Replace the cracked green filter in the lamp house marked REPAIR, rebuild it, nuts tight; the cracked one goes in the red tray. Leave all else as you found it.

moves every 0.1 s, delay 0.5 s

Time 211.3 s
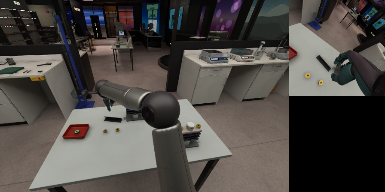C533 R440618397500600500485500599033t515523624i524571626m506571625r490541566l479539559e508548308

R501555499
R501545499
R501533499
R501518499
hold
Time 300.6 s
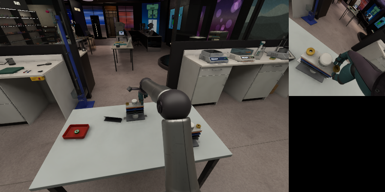C533 R494629428501600499465501594027t515526624i524567625m506569624r490541557l478541552e527555321

R500500498499531500500t501518495i499492498m500493497r500500497l500500497
R499500498499549500500t501515495i499493498m500494497
R499500498500558500500t502516495i499492498m500494497r500500497l501500497
R499500499501561500500t504517494i498491497m499492497r500500497
R499499499501562500500t505520493i498490496m499491496l501501498
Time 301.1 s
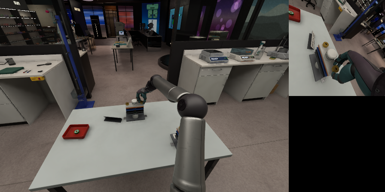C533 R494629428500600500426500568021t515528624i524565625m506565625r490540566l479539560e540563328

R499499499501563500500t505522492i498489496m499490496r500500497l500500498
R499498499501558499500m500490496l500500498
R499497500501547498500r500501497l500500498
Rt502511497i499494498m500495498r500500499l500500499
R500498499500503499500t500499500i499500500m499500500r500500501l500500501
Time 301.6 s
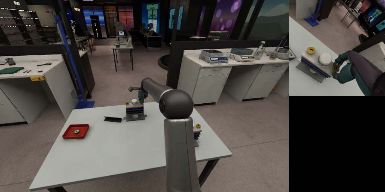C533 R494629428499600499497501600017t514531623i524563625m506564624r490540561l479539555e517553318

R501498499500478500500t500498500i500502500m500502500e522489498
R502499499500458500500t501497500i500504500m500503500
R502500499500445500500r500500501
R502500499500440500500
R502499499500438500500t500498500r500500502l501500501
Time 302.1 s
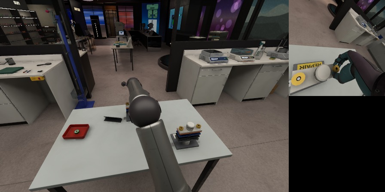C533 R494629428500600500551500586019t513531624i524564625m505565625r491540559l479540553e499558318

R503498500500437501500t500497500l500500502
R503497500501439502500t501503501i500497501m501497501r499500505l500499505
R503498500501449502500t501503501
R503498500501464502500i500496500m501496500l500500503
R502499499500488501500t500502499i500499499m500499499
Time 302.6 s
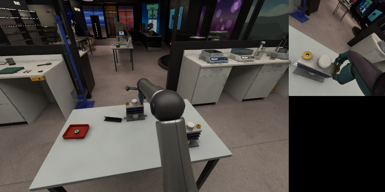C533 R494630428501600499489501599025t514528624i524568625m505568625r491540561l479540555e516553318

R500500499499512501500t501512496i499495498m500496498r500501499l501501499
R499500498499536500500t502521493i498491497m500492497r500500497l501500497
R499500498500551500500t503524492i498488497m500490496l501500497
R499500498500559500500r500500497
R499499498501561500500t504523492i498488497m499489496r500500497l501500497
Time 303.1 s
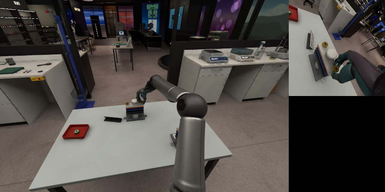C533 R494629428500600500424500565022t515528625i524565626m506565625r490540566l478539560e540562328

R499499499500562500500i498488496
R499498499501563499500r500500497
R499498500501556499500r500501497l500500498
R499498499501545498500t503520493i498489497m500491497r500500498
R499498499501522499500t501509498i499495499m500496499r500500499
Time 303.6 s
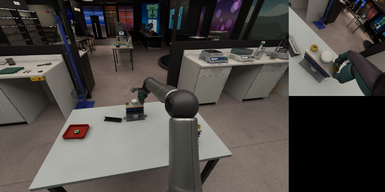C533 R494629428500600499482501598018t514532624i524564625m506564624r490540562l479539556e522553319

R500498499501498499500t500499500i500501500m500501500r500500502l500500501
R501499499500473500500t500497500i500503500m500502500r500500502
R501500499499454500500t500496500i500504500m500504500
R502500499499444500500t500497500e565486505
R502500499500440500500m500502499
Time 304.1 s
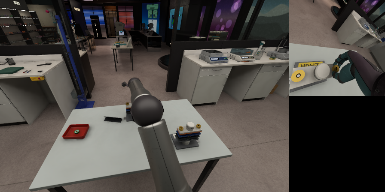C533 R494629428500600500552500585018t514531624i523564625m506564625r490540559l479539553e499558318

R502499499501438501500t501498500r500500501l501500501
R502498500501437501500m500499500
R503498501501441502500t501505500i500495500m501497501r500500506l500500505
R503497501501451502500t500504500
R503498500500469502500t500504500i500495500m501496500
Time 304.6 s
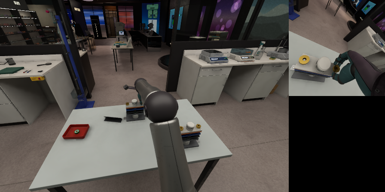C533 R494630428501600498503502600026t514527624i523568625m506568625r490540560l478539554e511554317

R501499499500493501500t500501500i500499500m500499500r500501501
R500500498499517500500t501510497i499496498m500496498r500501498l501500499
R499500497499539500500t502520494i499491497m499492497r500500497l501500497
R499500497500553500500t502517494i499492497m499493497r500500497
R499499498501560500500t502517495i499491498m499492497r500500497
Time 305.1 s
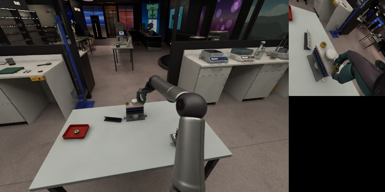C533 R494629429501600500428500569022t515528624i524565626m506566625r490540566l478539559e538561327

R499499499501561500500t504519494i498490497m500491497r500500497l500500498
R499499499501562500500t504521493i498488497m500489496r500500497l501500498
R499498500501562500500t505522492i498488496r500500497l501501498
R499498500501554499500r500500497l500501498
R499498500501542499500l500500498
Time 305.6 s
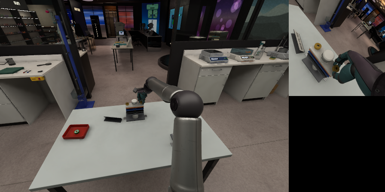C533 R494629428500600499468501595018t514531623i524564625m506564625r490540563l479539557e527554321

R500498499500525499500r500501497l500500498
R500498499500512499500
hold
Rt505520493i498489496m500491496r499501499l500501499
Rt504514495i498492497m500493497
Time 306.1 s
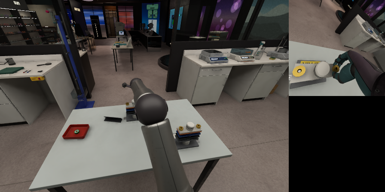C533 R494629428499600500544501590017t514531624i524563625m506564625r491540559l479540554e504556317

R500498499500499500500t503512497i499493498m500494498
R500498499500492500500t501505499i500497499m500498499
R500498499500482500500t500499500i500501500m500501500r501499500l500499501
R501499499500466501500t500497500i500503500m500503500
R501500499500452501500t500496500i500504500m500504500
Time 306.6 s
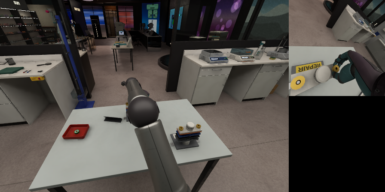C533 R494629428500600500557500582018t514531624i524564625m506564625r490541557l479541552e498559318

R502501499500443500500
R503500499500440500500
R503499499500439500500t500498500r500499502l501500502
R503498500500439501500l500500503
R503497500501444502500t501504500i500496500m500495500r499500509l501499507
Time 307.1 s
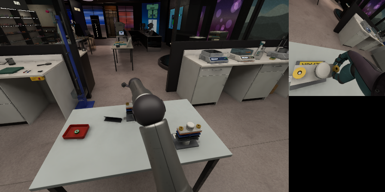C533 R494629428500600499527501596024t514528624i524567625m506568625r491541557l478540552e506555317

R503497500501454502500l500499506
R503498499501474502500i500496500
R501500499500497501500t501501500i499500500m501500500
R500500498499522501500t501510497i499496499m500496498r500500499l500500499
R499501498499543500500t502519494i498491497m500492496r500500497l501500497
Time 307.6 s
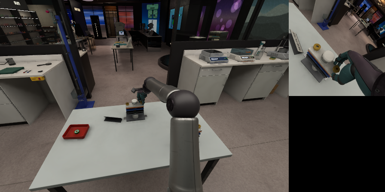C533 R494629428502600499443502582027t514526624i524568625m506568625r491539560l479540555e534558325

R499500498500555500500t503523492i498488496m499489495
R498500498500560500500r500500497l501501497
R499499499501562500500t504522492i498488496m500489496r500500497l501501497
R499498499501563500500m500489496
R499498499501559499500r500500497l500500498e436514496
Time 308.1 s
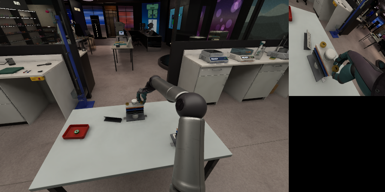C533 R494629428500600499443501582019t514530624i524565625m506564625r490540565l478539559e535558324

R499498500501548499500t505521493r500501497l500500498
R500498500501529499500t503512497i499494499m500493498r500500499l500500499
R500498499501506499500t500501500i500499500m500499500r500500501l500500501
R501498499500482499500t500498500i500503500m500502500
R501499499500460500500t500497500i500504500m500503500
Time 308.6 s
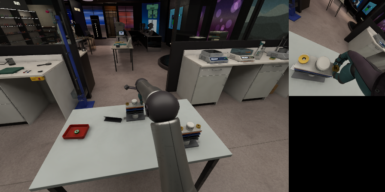C533 R494629428499600499528501596018t513532623i523564625m506564624r490540560l479540554e506555317

R502500499500446500500r500500501
R502500499500440500500
R503499499500438500500i500499500
R502498500500437501500
R503498500501441502500t502503500i500497500m500495500r500500505l500499505
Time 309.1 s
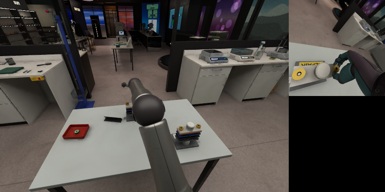C533 R494629428500600499531501595023t513529624i523566625m506567625r490540560l478540555e505555317

R503497500501452502500i500497500
R503498500501469502500t502500500i500497500
R501499499500493501500t501502500i500501500m500499499
R500500498500516501500t501511497i499496499m500495498r500501499l501501498
R499500497499539500500t502521493i499491497m500492496r500500497
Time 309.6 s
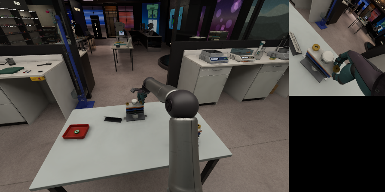C533 R494630428502600499453502588024t513528624i523567625m506568625r490540561l478540555e528555322

R499500498500553500500t502521493i499490497m500491496l501501497
R498499498500560500500t503522492i499489496m500489495r500500497l501500497
R498499499501562500500t504521493i498489497r500500497
R498498499501563500500m499490496l500500498
R499497499501560500500t506521493i498490497r500500497l500500498
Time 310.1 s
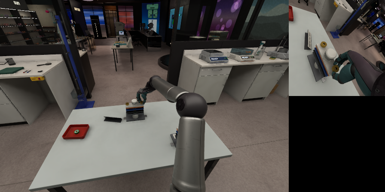C533 R494629428500600500440501580019t514531623i523565625m506564625r490541564l479540558e536559325

R499497499501550499500
R499498500501534499500t504514496i499493498m500493498
R499498500501510499500t500503499i500498499m501498499r500500501l500500501
R500498500501487499500t499498500i500502500m501501500
R501499499500463500500t500497500i500504500m500503500
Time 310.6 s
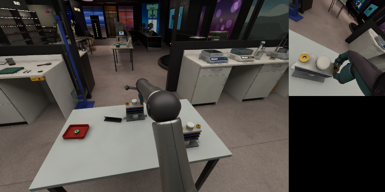C533 R494630428499600499524501597017t512532623i524564625m506564624r491540560l479540555e507554317

R501500499499448500500t500497500m500503500
R502500499500441500500
R503499499501439501500t500499500i500499500
R503498499501438501500i500499500e578516525
R503498500501439501500t503503501i500497501m500496501r499500506l500499505
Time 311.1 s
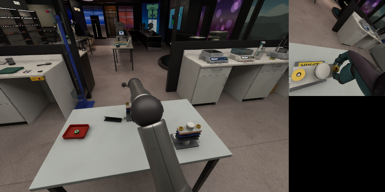C533 R494629428500600500540500592021t512529624i524565625m506566625r491540560l479540555e501557317

R503497501501449502500i500497501
R503498500500465502500i500496500m500495500
R501498499500489501500t501504499i500498499m500498499
R500500498500511500500t501514496i499494498m500494497r500501498l501501498
R499500498500535500500t502523491i498490496m500491495r500500497
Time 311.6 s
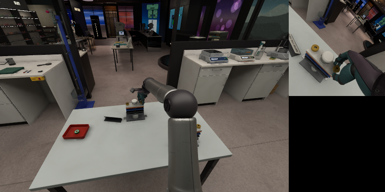C533 R494629428501600499448501585025t513528624i524567625m506567625r491540561l479540556e533557323

R499500498499551500500t503524491i498489496m500489495l501500497
R499499498500559500500t504524491i498488496m500488495r500500497l501500497
R499499499500561500500t504523492r500500497
R499498499501563500500l500500498
R499498499501562500500r500500497l500500498
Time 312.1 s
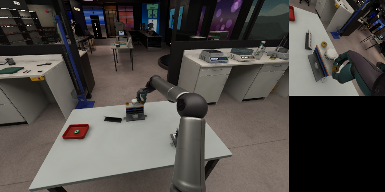C533 R494629428500600500433500574019t514530624i524564625m506564625r490540565l479539559e539562327

R499498499502553499500
R499498499501539499500r500501497l500501498
R499498500501523499500
hold
Rr500501498l500501498
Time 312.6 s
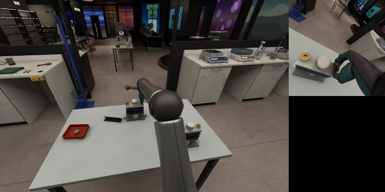C533 R494629428499600499521502598018t514531624i524564625m507564625r490540561l479540555e509554317

hold
hold
R500498499500492500500t502512497i499494499m499494498
R500498499500481500500t501500500i500499500m500499500r500500501l500499501
R500498499500464500500t500498500i500502500m500502500
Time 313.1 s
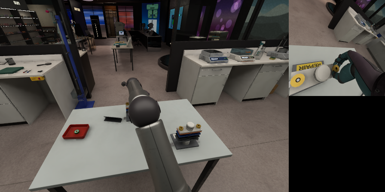C533 R494629428500600500554500584018t514531624i524564625m507564625r490541558l478541553e498559318

R501500499500450500500t499496500i500504500m501504500
R502500499500442500500
R502499499500439500500
R502499500500438501500i500500499m500501500
R502498500500439501500t501504500i500496500m499495500r500499509l501499507
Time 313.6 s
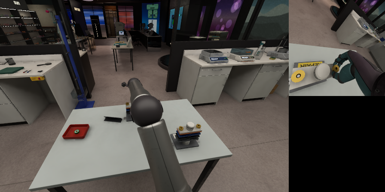C533 R494629428500600500537500593020t515530624i524565625m506566625r490541557l478541552e503556317

R503498500501448502500
R503498500501461502500i500498501l501499506
R502499499500484502500t501500500i500501500m500499500
R501499499500506501500t500509498i499497499m500496498r500500499
R499500498499530500500t501518494i499492497m500492496r500500497l500500498
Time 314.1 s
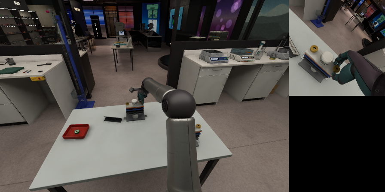C533 R494629428502600499452502588025t514527624i524567625m507568625r490541559l478540553e531556323

R499500498499547500500t501521493i498490497m500490496l501500497
R499500498500557500500t502517494i499493498m500492497r500500497
R499499499501560500500t503520493i498492498m499490496r500500497l501501497
R499499499501561500500t503522492i498490497m499489496r500500497
R499498499501561499500r500500497l500500498
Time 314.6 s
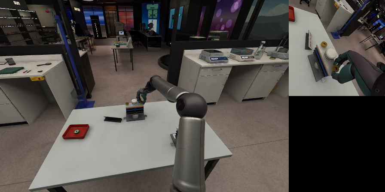C533 R494629428500600500436500577019t515530624i524564625m506564625r490540565l479539559e537560325

R499498500501553499500r500500497l500500498
R499498500501541499500t503518493i499491497m500491496
R500498499501519499500t502508498i500496499m500496499r500501500l500501500
R500498499500497499500t501499500i500501500m500501500r500500502l500500501
R501499499500472500500t501497500i500503500m500503500
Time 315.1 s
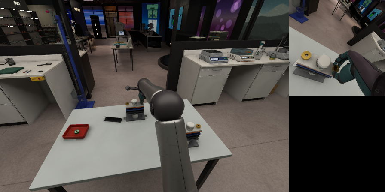C533 R494629428499600499517501599017t514532623i523564625m506564625r490540560l479540555e509554317

R502500499499454500500t501497500i500504500m500503500e551484502
R502500499500444500500t500498500i500503500
R503499499500441500500
R502499500501440501500i500499500m500501500
R502498500501439501500t501501501i500500501m501499501r500500505l500499505
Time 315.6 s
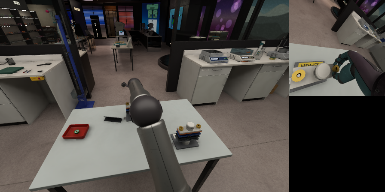C533 R494629428500600500538500592021t514530624i524566625m505566625r491540560l479540554e502556317

R502498500501446502500t501503501i500497501m501496501
R503498500500457502500i500497500m501496500
R502499500500479501500t501500500i500495500m500496500
R501499499500502501500t500508498i500497499m500496498
R499500498500526500500t501517494i499493498m499492496r499500498l500501498
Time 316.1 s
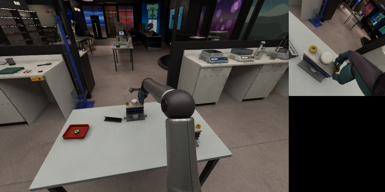C533 R494630428501600499463501593025t514528624i524568625m505568625r491540561l479540554e525554320

R499500497499545500500t502526490i498490496m499489495r499500497l501500497
R499500498500555500500t503525491i498489497l501501497
R499499499500559500500t504524491m500489495r500500497l501501497
R499499499501561500500i498489497r500500497
R499498499501562500500l500500498
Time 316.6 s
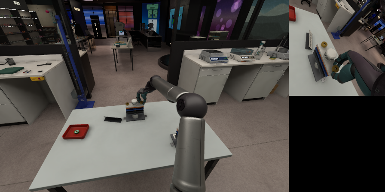C533 R494630428500600500435500576019t514530624i524564625m506564625r490540565l479539559e538560326

R499498499501556499500r500501497l500500498
R499498500501544499500t505522492m500489496r500500498
R500498500501523499500t502511497i499495498m500495498r500500499
R500498499501501499500t500499500i500501500m499500500r500500502l500500501
R501498499500477499500t500498500i500503500m500502500r500500502
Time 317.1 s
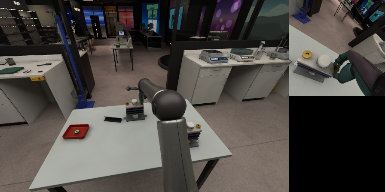C533 R494630428499600499504501600017t513532624i523564625m506564625r490540561l479540555e517553318

R501499499499457500500t500496500i500504500m500504500
R502499499499445500500i500503500
R503500499500441500500
R503499499501440501500t500498500
R502499500501439501500
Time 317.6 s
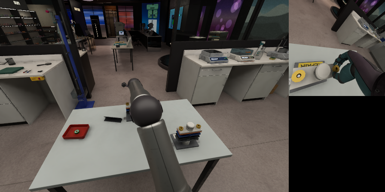C533 R494630428500600500540500592021t513530624i523566625m505566625r490540560l478540554e502556317

R502499500501444502500t502504500i500496500m500495500r500500505l501499505
R502498500501455502500
Ri500496500
R501499499500498501500t501500500i500501500m501500500
R500500499499521500500t501509498i500497499m500496498r500500499l500500499
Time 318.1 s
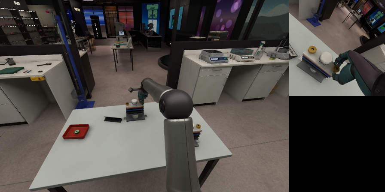C533 R494630428501600499458501591027t513526624i523568625m506569625r490540561l478540554e529555322

R499500498499541500500t502518494i499492497m500492496r500500497l500500497
R499500498499554500500t502524491i499488496m499488495
R499499498500559500500r500500497
R499499499501561500500t504522492r500500497l501501498
R499498500501562499500l501501498e428505488
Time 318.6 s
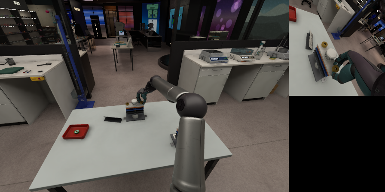C533 R494629428500600500430500571022t515528624i523566625m506565626r490540566l479539559e539562327

R499498500501557499500r500500497l501501498
R499498500501547499500r500500497l500500498
R499497500501532499500
R500498500501517499500t505521492r500501497l500500498
R500498499
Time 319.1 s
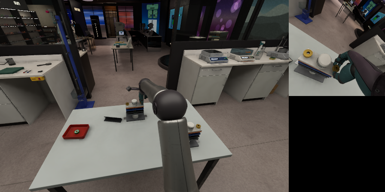C533 R494630428499600499510501599017t513532623i524564624m505564624r490540561l479540555e512554317

hold
Rt506521492r499501499l500501499
hold
R500498500500497500500t503512497i498494499m500493498r500501500
R500498500500488500500t500501500i500499500m500499500r501500500l500499501
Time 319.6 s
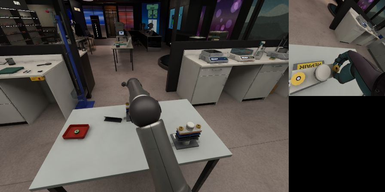C533 R494630428500600500553500585017t513532623i524564624m505564625r490541557l479540552e499558318

R501498500500475500500t499498500i500502500m500502500
R501499499500459500500t499497500i501504500m500504500r500499500
R502500499500447501500
R503500499500441500500i500501500
R503499499500440501500i500499500
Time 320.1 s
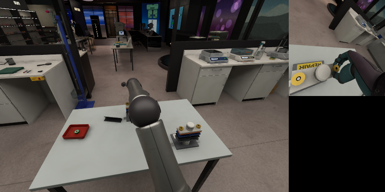C533 R494630428500600500549500587019t514531624i524564625m505564625r490542557l478541552e499558318

R502499499500439501500m500501500
R502499500501443501500t502503501i499497501m501496501r500499509l501499507
R503498500501453502500i499497501
R503498500501470502500t502500500i499496500m501495500
R502499499500493501500t500505499i500498500m500499499
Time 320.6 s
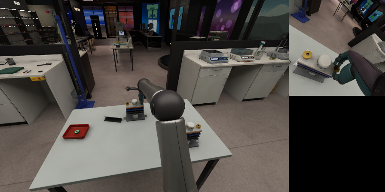C533 R494630428501600499487501599025t513528624i525568625m505568625r490541557l478540552e516553318

R500500498499516500500t501514496i499495498m500495497r500501498l500501499
R499500498499537500500t502523492i498490496m499492495r500500497l501500497
R499501498500551500500t502523492i498489496m499491496
R499500498500558500500t504522492m500491496r500500497l501500497
R500499499501561500500t504522492m500490497r500500497
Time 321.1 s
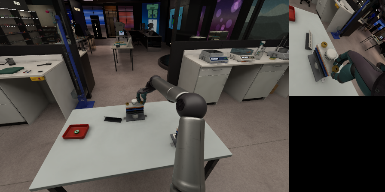C533 R494629428500600500428500569022t515528625i524564626m506564626r490540566l479539559e539562327

R500499500501562500500t505522492m500490496l500500498
R500498500501559499500i498490497r500500497l500500498
R500498500501549499500
R500498499501533499500t503514496i499493498m500493498
R500498499501509499500t501504499i500498499m500498499r500500501l500500501
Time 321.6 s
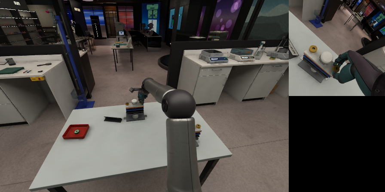C533 R494630428500600499488501599017t513532624i524563625m506565624r491540561l479539555e519553319

R501498499500487499500t500499500i500501500m500501500
R502499499499464500500t500497500i500504500m500503500
R502500499499449500500t500497500m500503500r500500501
R502500499500442500500
R502499499501440500500
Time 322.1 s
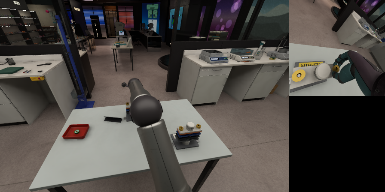C533 R494630428499600500548500588018t514531624i524564625m506565625r491540559l479539553e500557317

R502499499500439501500m500499500e576515524
R502499500500441501500t501504500i500497500m501496500r499501506l500500505
R503498500500451502500
R503498500501465502500m500496500
R502499499501488502500t501500500i500501500m499500500r500500501
